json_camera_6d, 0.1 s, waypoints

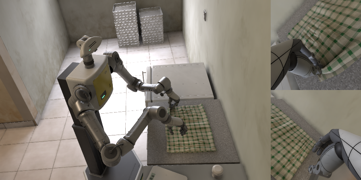R 254 258 1513, 11 78 62, 99 -17 3, 38, tips 14 24 134, 25 78 135, 6 78 135, -11 78 131. L 287 136 1947, -14 73 67, -96 -27 9, 0, tips 17 -44 135, 27 -54 136, 5 -52 136, -11 -51 131. Camera 1367, -11 -78 -62
{"right": {"position": [0.254, 0.258, 1.513], "rotation": [-0.125, -0.609, 0.783, 0.986, -0.167, 0.027], "gripper": 0.038, "thumb": [0.014, 0.024, 0.134], "index": [0.025, 0.078, 0.135], "middle": [0.006, 0.078, 0.135], "ring": [-0.011, 0.078, 0.131]}, "left": {"position": [0.287, 0.136, 1.947], "rotation": [-0.252, 0.629, -0.736, -0.957, -0.275, 0.092], "gripper": 0.000, "thumb": [0.017, -0.044, 0.135], "index": [0.027, -0.054, 0.136], "middle": [0.005, -0.052, 0.136], "ring": [-0.011, -0.051, 0.131]}}

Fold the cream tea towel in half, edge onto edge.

{"right": {"position": [0.254, 0.258, 1.512], "rotation": [-0.124, -0.609, 0.783, 0.986, -0.167, 0.027], "gripper": 0.038, "thumb": [0.015, 0.023, 0.134], "index": [0.025, 0.078, 0.135], "middle": [0.006, 0.078, 0.135], "ring": [-0.011, 0.078, 0.131]}, "left": {"position": [0.287, 0.136, 1.947], "rotation": [-0.253, 0.626, -0.738, -0.960, -0.260, 0.108], "gripper": 0.000, "thumb": [0.022, -0.078, 0.119], "index": [0.020, -0.035, 0.127], "middle": [0.006, -0.043, 0.130], "ring": [-0.011, -0.051, 0.131]}}
